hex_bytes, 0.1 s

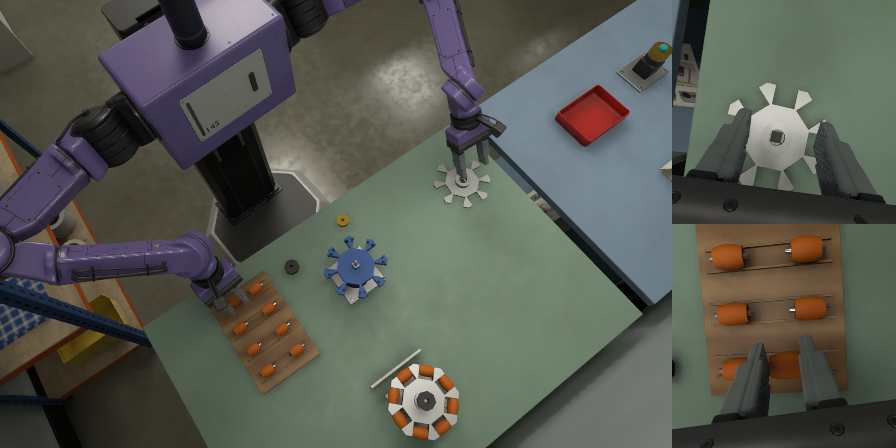R -266 1067 226, 25 93 -28, -75 1 -66, 29. L 306 1027 558, 26 87 -43, -85 0 -53, 57. Base. Camera 1133, -3 93 37, 100 3 0

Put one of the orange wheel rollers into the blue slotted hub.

8B870977A85B81C74CCEF80080080080080080064C800800800
